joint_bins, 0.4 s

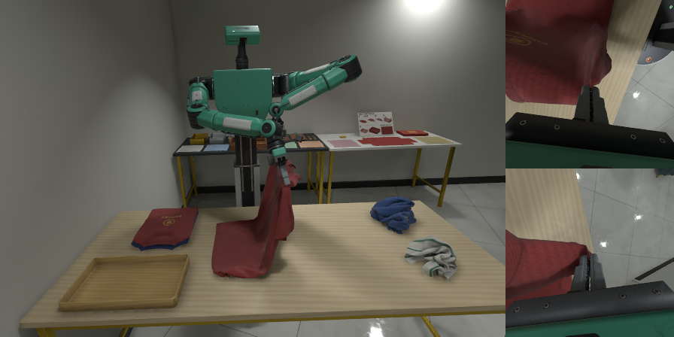R joints 77 -5 -85 54 -124 60 -26, 775 153 403, 48 22 -85, 87 -6 48, 3. L joints 108 38 -126 135 76 -64 7, 404 159 405, 9 1 -100, -100 0 -9, 2. Torso joints 937. Base. Camera 1681 17 797, -94 1 -35, 3 100 -3

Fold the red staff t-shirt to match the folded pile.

128 128 128 128 128 128 128 3 128 127 129 127 128 128 129 0 128 128 128 128
